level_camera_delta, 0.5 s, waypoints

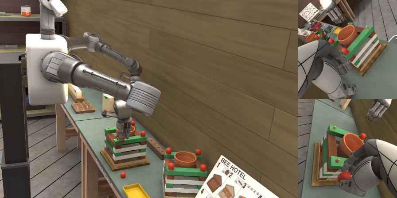R -88 725 1479, 1 100 0, 9 0 100, 17, tips 16 33 134, 25 66 135, 7 67 136, -11 61 131. L -59 693 1866, 0 100 0, -9 0 100, 31, tips 15 -27 134, 25 -74 135, 7 -74 136, -12 -74 132. Camera 926, 2 33 94, 100 -7 0

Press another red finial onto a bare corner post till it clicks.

R474494550501480501485t501511497i499493497m500494498r500500500 L500500501500500500500t500501500r500501500
